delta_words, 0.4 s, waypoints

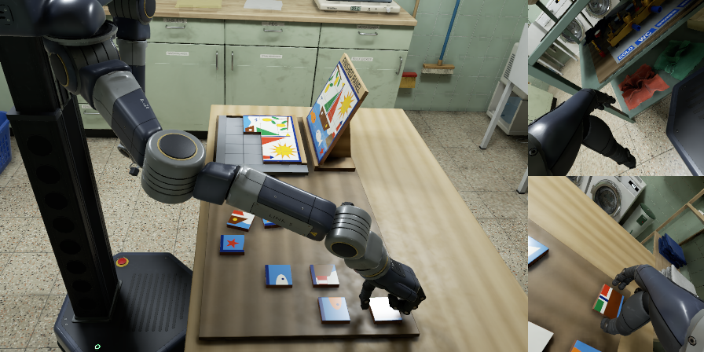R 272 683 533, 0 100 0, 100 0 7, 64, tips 15 7 124, 24 86 125, 6 86 125, -10 40 66, -21 40 59. L -318 1035 1277, 0 100 0, -100 0 -5, 96, tips 15 12 123, 21 -106 124, 4 -106 125, -13 -107 122, -28 -104 102. Base. Camera 1541, 3 59 81, 100 -5 0

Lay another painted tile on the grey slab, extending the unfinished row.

R down 9 tipaway 0 close 14t500507500i500491500m500491501r500500500l500500499 L right 0 B500500500
